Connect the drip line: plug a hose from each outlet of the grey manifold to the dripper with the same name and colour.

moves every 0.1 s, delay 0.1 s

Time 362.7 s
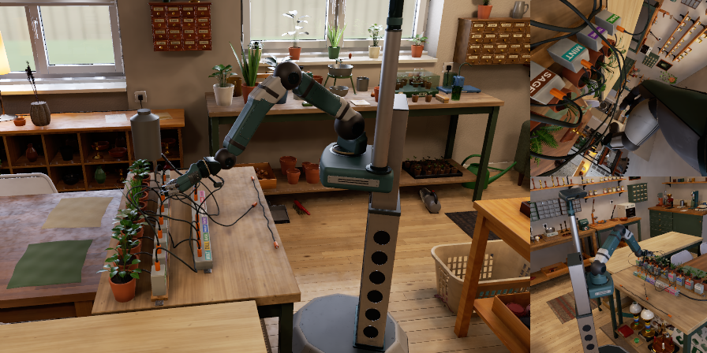C523 R410667627409534524476503403018t517524606i517570607m506544574e516578667

hold
hold
hold
hold
hold
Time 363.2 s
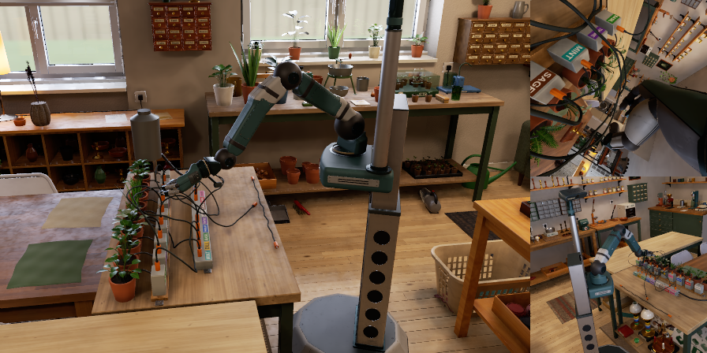C523 R410667627409534524476503403018t517524606i517570607m506544574e516578667

hold
R504500504504499498500
R509499509508499494500
R514499515512498490500
R518498519515497488500
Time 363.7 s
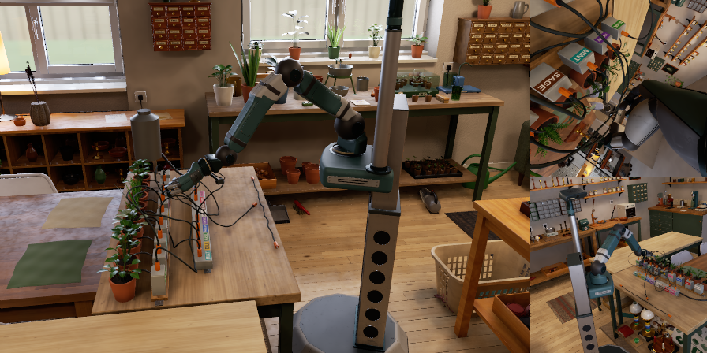C523 R413667630410537525477512403018t517524606i517570607m506544574e518576668

R522498524518496485500
R526498527521494482500
R528498529521493479500
R528498530521492478500
R527498531520491478500
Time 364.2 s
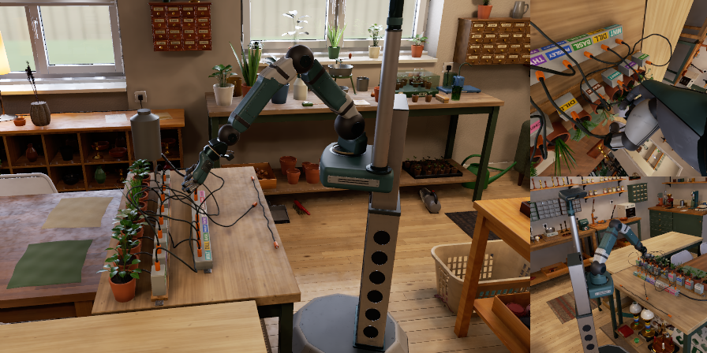C523 R428667645422553533500552415018t517523606i517570607m506544574e528564675

R528498531518491477500
R528498532517490476500
R528499533515489475500
R530502535514489474500
R533505538511490474500
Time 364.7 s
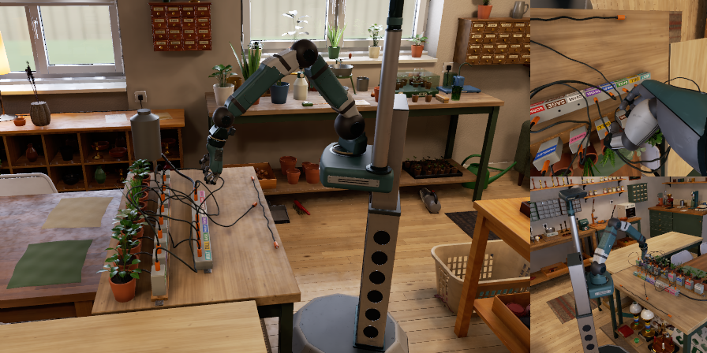C523 R444668661442572538541566437018t517523606i517570607m506544574e530561679

R537510542509492475500
R540515545506494476500
R541518545504496478500
R541520544502498479500
R541521543501499479500
